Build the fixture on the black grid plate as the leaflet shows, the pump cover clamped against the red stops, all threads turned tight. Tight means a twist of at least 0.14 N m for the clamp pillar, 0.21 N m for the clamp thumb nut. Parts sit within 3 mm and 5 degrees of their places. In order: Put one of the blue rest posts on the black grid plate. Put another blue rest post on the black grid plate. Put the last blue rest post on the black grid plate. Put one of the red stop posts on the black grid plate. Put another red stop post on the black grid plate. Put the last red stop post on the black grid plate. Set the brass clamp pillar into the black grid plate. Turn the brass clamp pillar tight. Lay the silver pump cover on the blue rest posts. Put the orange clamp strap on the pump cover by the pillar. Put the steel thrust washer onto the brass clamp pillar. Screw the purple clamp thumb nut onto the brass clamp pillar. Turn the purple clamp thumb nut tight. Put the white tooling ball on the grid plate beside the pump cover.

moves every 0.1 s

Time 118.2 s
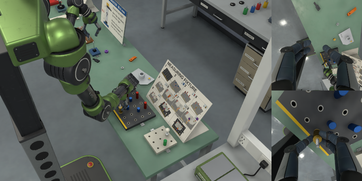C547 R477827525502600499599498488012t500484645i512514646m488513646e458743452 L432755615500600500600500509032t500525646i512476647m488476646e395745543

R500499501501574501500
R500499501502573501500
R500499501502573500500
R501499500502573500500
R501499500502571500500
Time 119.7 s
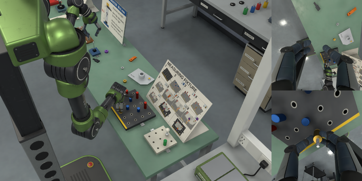C547 R477827525500600499496499400012t500485645i512515646m488514646e447748431 L432755615500600500600500509032t500525646i512476647m488476646e395745543

hold
hold
R500499499500496500500t500511496i500490496m500490496
R500500499500490500500t500504499i500496499m500496499
R500500499500474500500t500499500i500501500m500501500
R499500499500457500500t500498500i500502500m500502500
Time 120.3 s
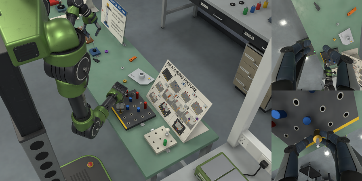C547 R477827525500600499505499400014t500484645i512516647m488515646e447747431 L432755615500600500600500509032t500525646i512476647m488476646e395745543

R499500499500441500500t500497500i500503500m500503500
R499500499501432501500t500497500i500503500m500504500
R499499499501427501500i500503500
R499499499501426502500
R498498499501425502500
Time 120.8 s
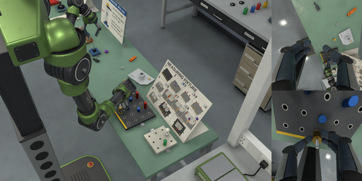C547 R478828525502600499584498445023t500480645i512520647m488519646e453746441 L432755615500600500600500509032t500525646i512476647m488476646e395745543

R498498498500425502500t500499500m500501500
R498498498500425502500m500502500
R499498497499426501500t500499500
R499498497499426501500
R499498497498426501500t500499500i500501500
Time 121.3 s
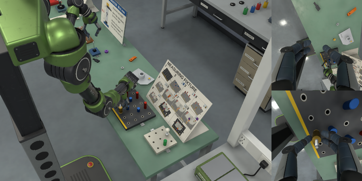C547 R478828525501600501592498540025t500479645i512520647m488521646e459741456 L432755615500600500600500509032t500525646i512476647m488476646e395745543

R499498497498426501500
R500498498498426500500
R500499498498426500500
R500499498499426500500
R500499498499425500500
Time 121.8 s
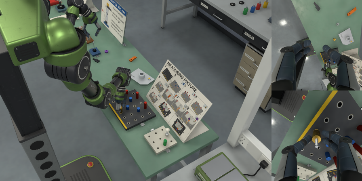C547 R478828525500600501518499598026t500478645i512521647m488521646e458738465 L432755615500600500600500509032t500525646i512476647m488476646e395745543

R500499498499425499500
R500499498499425499500
R500499498499426499500
R500499499499426499500
R500499499500426499500
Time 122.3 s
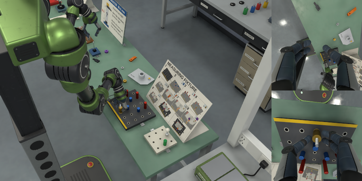C547 R478828525499600501428499569026t500478645i512521647m488521646e451741458 L432755615500600500600500509032t500525646i512476647m488476646e395745543

R500499499500426499500
R500499499500426499500
R500499499501425499500
R499499499501425499500
R499499499501426499500
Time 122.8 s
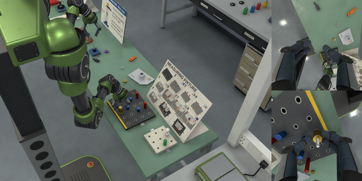C547 R478827525498600499403498477026t500478645i512521647m488521646e447746442 L432755615500600500600500509032t500525646i512476647m488476646e395745543

R499499499502428500500
R500499500502438500500
R500499500503452500500
R501498501503469499500
hold
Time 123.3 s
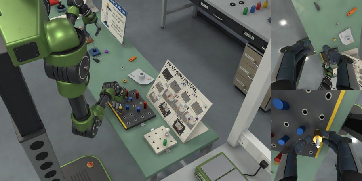C547 R478827525500600499440499420026t500478645i512521647m488521646e446748432 L432755615500600500600500509032t500525646i512476647m488476646e395745543

hold
hold
R499500498
hold
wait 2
R500499499500501500500t500504500i500495500m500495500
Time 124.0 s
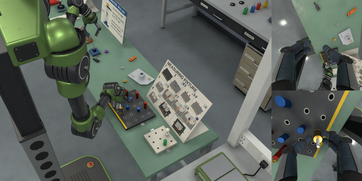C547 R478827525500600500443500418026t500478645i512521647m488521646e446748431 L432755615500600500600500509032t500525646i512476647m488476646e395745543

R500499499500504500500
R500500499500510500500t500504500i500495500m500495500
R500500499500518500500t500504500i500495500m500495500
R500500499500534500500t500504500i500500499m500499500
R500500499500550500500t500502500i500501500m500501500
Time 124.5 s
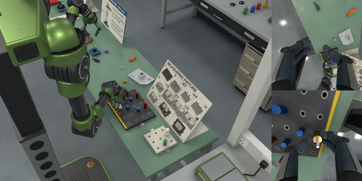C547 R478827525499600500430499428016t500483646i512516647m488516647e446747432 L432755615500600500600500509032t500525646i512476647m488476646e395745543

R500500499500563500500t500505498i500495498m500495498
R500499499500570499500t500511495i500490497m500490496
R501499498500573499500t500516493i500486495m500487495
R500499498500574498500m500490496
R500498498499574499500i500488496
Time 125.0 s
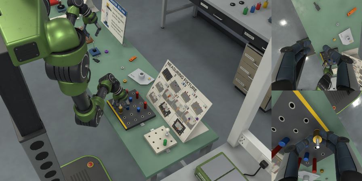C547 R478828525499600501402499518013t500484645i512515646m488513646e448746445 L432755615500600500600500509032t500525646i512476647m488476646e395745543

R500498498499573499500
R500498498499573500500
R499498498499573500500
R499498498499574500500
R499498499499574500500
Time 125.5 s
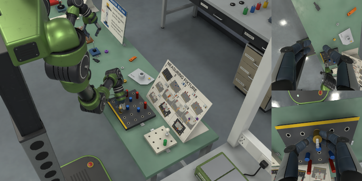C547 R478828525500600502450498587013t500484645i512515646m488513646e452741460 L432755615500600500600500509032t500525646i512476647m488476646e395745543

R499498499499573501500
R498498499499573501500
R498498499499573501500
R499498500499574501500
R499498500500574502500
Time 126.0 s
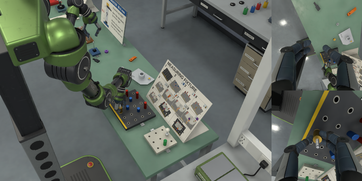C547 R477828524502600500552499586013t500484645i512515646m488513646e458738465 L432755615500600500600500509032t500525646i512476647m488476646e395745543

R499498500500574502500
R499498500501573501500
R499498501501573501500
R499498501501574501500
R499498501501574501500
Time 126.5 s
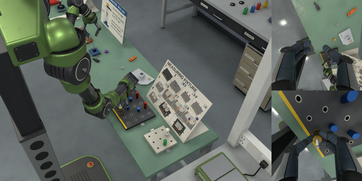C547 R477828525502600499600498506013t500484645i512515646m488513646e459742455 L432755615500600500600500509032t500525646i512476647m488476646e395745543

R500498501502574501500
R500498501502574501500
R500498501502574501500
R501498501502574500500
R501498501502574500500
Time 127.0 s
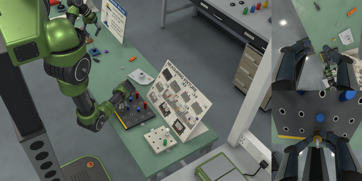C547 R477828525500600497561498421013t500484645i512515646m488513646e452746440 L432755615500600500600500509032t500525646i512476647m488476646e395745543

R501498501502571500500
R501498500502560499500
R501498500503545499500
R500498500503527499500
hold
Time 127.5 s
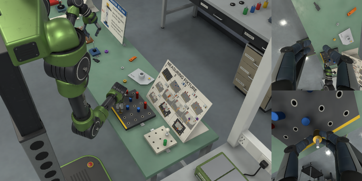C547 R477828525499600499499499400013t500484645i512515646m488513646e447748431 L432755615500600500600500509032t500525646i512476647m488476646e395745543

R500498500
Rt500510496i500492497m500495498
hold
Rm500494498
R500498499500500500500t500507497i500493498m500495499
R500498499500497500500t500502499i500497499m500498499
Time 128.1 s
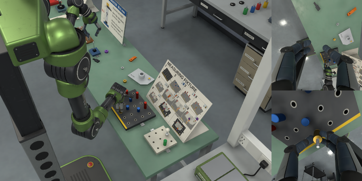C547 R477828525500600499496499400014t500484645i512516647m488514646e447748431 L432755615500600500600500509032t500525646i512476647m488476646e395745543

R500498499500491500500t500499500i500501500m500501500
R500499499500474500500t500498500i500502500m500502500
R499499499500457500500t500497500i500503500m500503500
R499500499500442500500t500497500m500503500
R499499499501433501500i500502500
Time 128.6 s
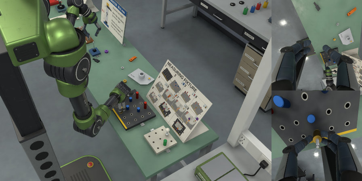C547 R477828525501600498540498408021t500480645i512519647m488518646e448747434 L432755615500600500600500509032t500525646i512476647m488476646e395745543

R499499499501428501500
R499498499501426501500
R499498499501425501500t500499500i500501500m500501500
R499498499500425502500
R499498498499425502500t500499500m500502500
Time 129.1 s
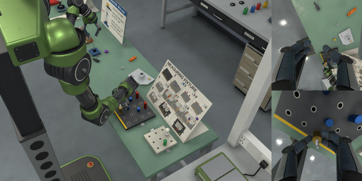C547 R477828525502600500598499482024t500479645i512520647m488520646e456744447 L432755615500600500600500509032t500525646i512476647m488476646e395745543

R499498498499426501500
R499499497499426501500t500499500
R500499497499426500500
R500499497498426500500
R500498497498426500500
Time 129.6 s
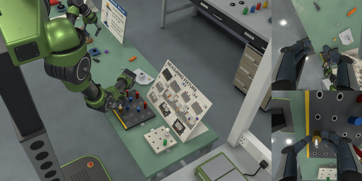C547 R478828525501600501570498572026t500478645i512521647m488521646e460739461 L432755615500600500600500509032t500525646i512476647m488476646e395745543

R500498498498426500500
R500498498499425500500
R500499499499425500500
R500499498499426499500
R500499498499426499500
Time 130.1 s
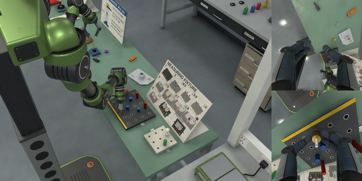C547 R478828525500600501478499598026t500478645i512521647m488521646e455738464 L432755615500600500600500509032t500525646i512476647m488476646e395745543

R500499498499426499500
R500499499500426499500
R500499499500425499500
R500499499500425499500
R500499499500425499500
